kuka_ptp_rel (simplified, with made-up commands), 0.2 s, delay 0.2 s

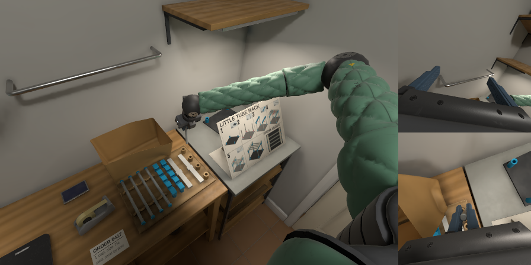R joints 84 49 -108 109 55 -58 65, 783 -215 174, 40 6 -91, 15 -99 0, 11. L joints 58 92 -43 143 35 -32 -110, 619 333 679, 91 -40 -7, -39 -92 6, 110. Torso joints 848. Base. Head -22 45. Camera 136 -28 810, 65 -27 -71, -37 -93 0

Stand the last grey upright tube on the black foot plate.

R: PTP_REL {A1 0.43, A2 0.12, A3 -0.12, A4 -4.11, A5 1.43, A6 0.12, A7 1.39}
R: GRIP(0.0)
L: PTP_REL {A1 -0.02, A2 0.14, A3 -0.03, A4 0.05, A5 -0.13, A6 0.11, A7 0.17}
